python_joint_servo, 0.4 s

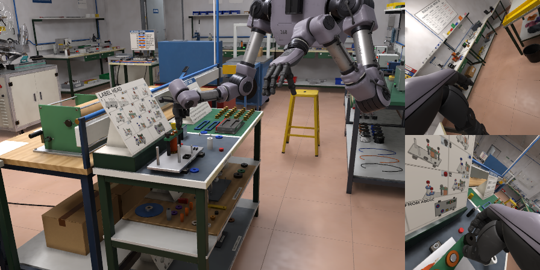R joints 13 6 78 -28 -113 119, 394 -420 942, -3 -4 -100, -61 -79 5, 30, tips 16 25 124, 22 69 125, 5 70 125, -12 43 55, -28 39 51. L joints 14 27 138 -160 104 -171, 438 231 1196, 13 16 -98, -99 11 -12, 96, tips 15 12 123, 26 -105 124, 5 -106 125, -16 -106 122, -40 -102 103. Torso joints 627. Base. Camera 1345 1000 1424, -58 -76 -30, -79 62 -2
right.servo_j([0.219, 0.105, 1.367, -0.489, -1.972, 2.075])
right.gripper.move(0.030)
right.move_thumb(0.016, 0.025, 0.124)
right.move_index(0.022, 0.069, 0.125)
right.move_middle(0.005, 0.070, 0.125)
right.move_ring(-0.012, 0.043, 0.055)
right.move_little(-0.028, 0.039, 0.051)
left.servo_j([0.242, 0.465, 2.403, -2.798, 1.818, -2.993])
left.gripper.move(0.096)
left.move_thumb(0.015, 0.012, 0.123)
left.move_index(0.026, -0.105, 0.124)
left.move_middle(0.005, -0.106, 0.125)
left.move_ring(-0.016, -0.106, 0.122)
left.move_little(-0.040, -0.102, 0.103)
torso.move(0.627)
base.move(0.000, 0.000, 0.000)

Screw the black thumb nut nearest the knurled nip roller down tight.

right.servo_j([-0.030, 0.106, 1.653, -0.576, -1.560, 1.481])
right.gripper.move(0.033)
right.move_thumb(0.016, 0.024, 0.124)
right.move_index(0.022, 0.070, 0.125)
right.move_middle(0.005, 0.072, 0.125)
right.move_ring(-0.012, 0.039, 0.064)
right.move_little(-0.028, 0.037, 0.056)
left.servo_j([0.243, 0.463, 2.403, -2.799, 1.819, -2.994])
